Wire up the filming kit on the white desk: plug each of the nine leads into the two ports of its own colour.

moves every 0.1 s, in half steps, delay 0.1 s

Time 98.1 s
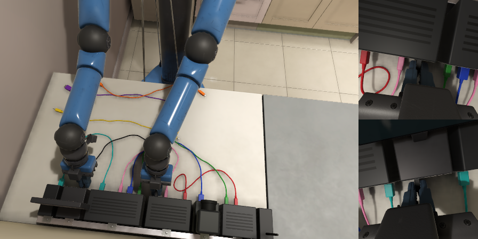C566 R426713281496591459400500509010e436652382 L487713275496591460400500510010e520642368

R499500506 L501502506
R501500508 L501502508
hold
L502500504
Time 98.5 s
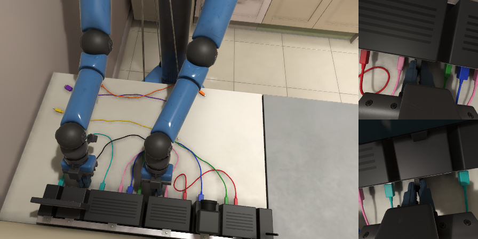C566 R426713281496590457400500510010e436656386 L487713275495590458400499510010e522649373

hold
R500500504502500500510 L502500504500500498510
R500500504502500500506 L502500504500500498506
L501500506502500500500
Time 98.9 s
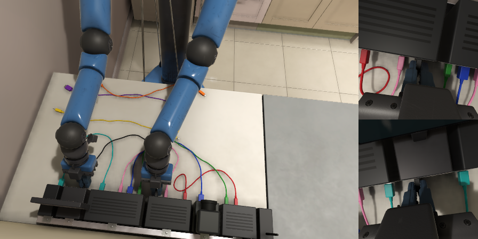C566 R426713281496590457400500510010e436656386 L487713275496590457400500510010e522649373

hold
R500494502 L500496502
R500482500 L500482500
R500470500 L500470500
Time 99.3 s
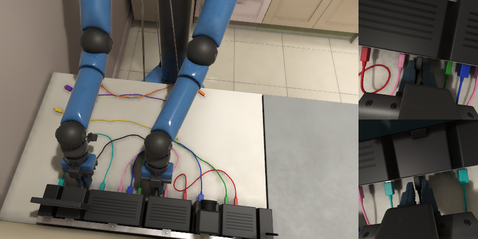C566 R426712282495590458400500510016e436656386 L487712276496591458400500510016e522649373

R497472506498504500500 L502470504500496500500
R494478513498512500505 L503476508500492500505
R487488527498522500500 L504488519500484500500
R480496536498530500500 L507496531500476500500
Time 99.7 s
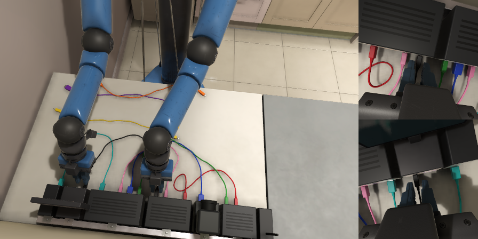C566 R425707284493590457401500516016e436657388 L488707277497591458400499505017e522650375

R473500545498536502500 L510500537500474500500
R470500551498536502500 L510500539500474500500
R472500553498536502500 L510500539500474498500
R470500553498536502500 L510500539500474498500
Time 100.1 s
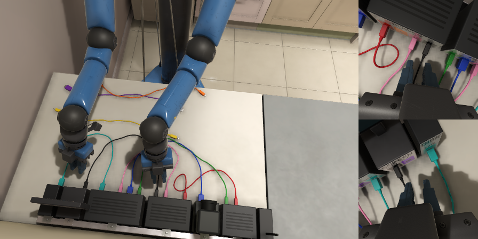C566 R419707294481589459409500542021e437664396 L490707285506591458401500485021e522656381

R470500553498536502500 L509500541500474500500
R470500553498538502500 L509500541500474500500
R470500551498536502500 L512500540500474500500
R470500551500536502500 L510500539500474500500
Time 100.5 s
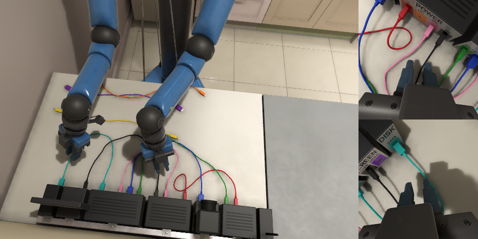C566 R412707306469588464425500566021e438669404 L492707294514590460406500466021e522660387

R472500553500536502500 L510500539500474500500
R472500553498536502500 L511502542502474500500
R470502553500536502500 L509502541502474500500
R470502551500536504500 L509502541500474500500
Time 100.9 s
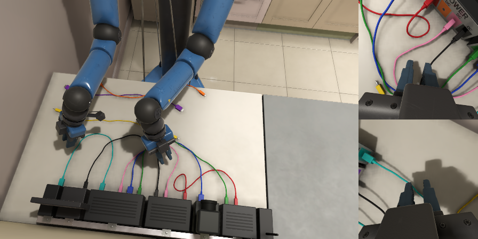C566 R406707318459587473446500584021e438672411 L494707303522591464415500447021e523664392

R470502551500536504500 L510502539500472500500
R470500553500536502500 L510504539500472498500
R470500553500536502500 L510502539500474498500
R470500551500536504500 L510500539500474500500
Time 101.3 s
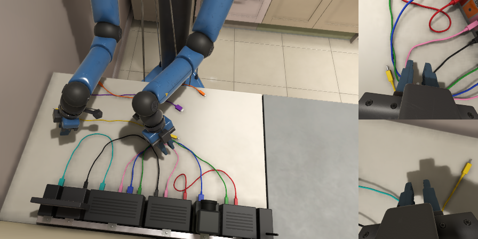C566 R399707329452586486471500596021e438674415 L496707312530590469428500431021e523666396

R472502553500538504500 L510502539500474500500
R472502553500536502500 L510502539500474500500
R470500551500536502500 L511502542502474500500
R470500551502536502500 L511502542502474500500
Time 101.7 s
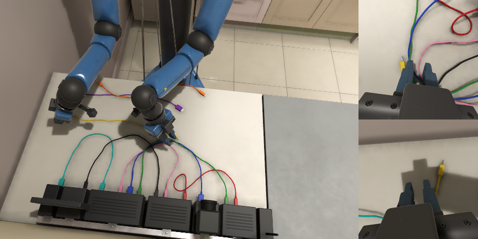C566 R393707341448585499499500600021e437675418 L499708321535591476444499417021e524668399

R472500551502536502500 L510500537500474500500
R475500545500536504500 L508500535500474500500
R482500534500528504500 L505502527500480500500
R490502521502520502500 L504502517500486500500
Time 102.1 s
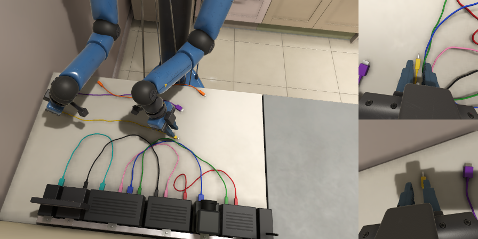C566 R387707352447584514526501596021e435675419 L501708329539591483461499408021e525670402

R495500509502510500500
hold
R500498500500500500500
R500500500
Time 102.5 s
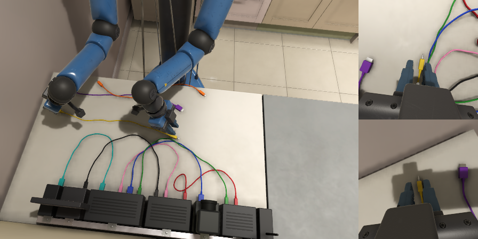C566 R386707354448584518533500594021e435675419 L501708331539591485465499406021e525670403

hold
R500508500 L499504494500498500500
R502518498 L497512490
R502534498500498500500 L495528489
R502544500 L497542492
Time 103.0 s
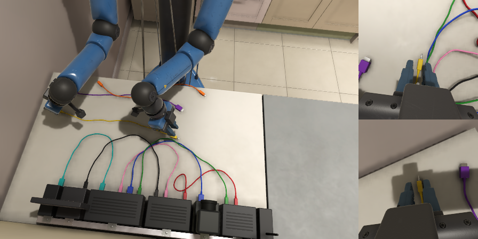C566 R386710353448584518533500594021e435675419 L501710329539591485466499406021e524669402

R502538502 L499536494
R500526500 L500524498
R500512500 L500512500
hold
